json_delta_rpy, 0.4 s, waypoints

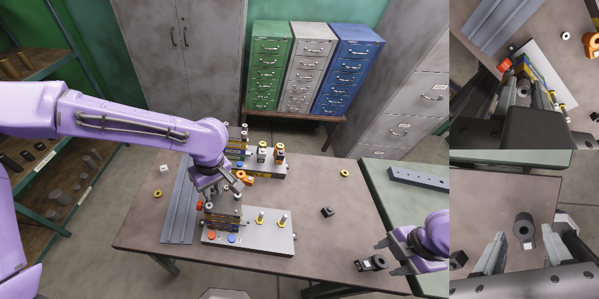R 288 -440 76, 0 0 -100, -98 -20 0, 54. L 390 63 198, 0 0 -100, 62 -78 0, 26. Base. Camera 129 6 670, 67 5 -74, 8 -100 0

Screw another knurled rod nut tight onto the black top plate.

{"right": {"position": {"x": 0.0, "y": -0.2, "z": -0.1}}, "left": {"position": {"x": -0.8, "y": -0.4, "z": -0.2}, "rotation": {"roll": 0.5, "pitch": -0.1, "yaw": 60.6}}}
